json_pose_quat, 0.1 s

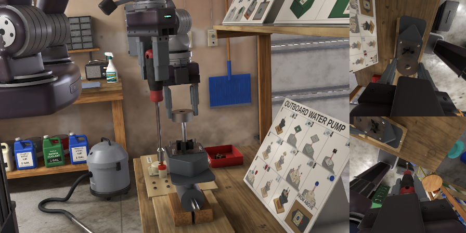R 330 -306 432, -1 0 -100, 58 -82 -1, 32. L 410 -96 302, 1 0 -100, -100 -1 -1, 56. Base. Camera 267 -1110 533, 12 97 -23, 99 -14 -7
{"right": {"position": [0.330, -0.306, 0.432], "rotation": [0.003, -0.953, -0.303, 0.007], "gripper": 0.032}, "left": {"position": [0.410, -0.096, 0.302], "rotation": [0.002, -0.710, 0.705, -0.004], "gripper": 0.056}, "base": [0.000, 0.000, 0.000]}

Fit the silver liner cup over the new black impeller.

{"right": {"position": [0.331, -0.306, 0.432], "gripper": 0.023}, "left": {"position": [0.410, -0.096, 0.297], "gripper": 0.046}}
